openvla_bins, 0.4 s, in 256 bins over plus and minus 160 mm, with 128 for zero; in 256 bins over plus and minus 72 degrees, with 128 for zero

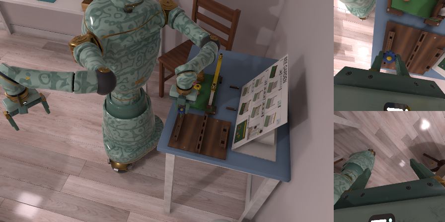R -500 27 1028, -2 65 76, -74 50 -45, 110. L 67 -6 1236, -3 66 75, 97 22 -15, 33. Base. Camera 1038, 3 -65 -76

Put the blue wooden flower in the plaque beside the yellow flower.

128 128 128 128 128 128 255 156 63 164 128 128 128 54 128 128 128
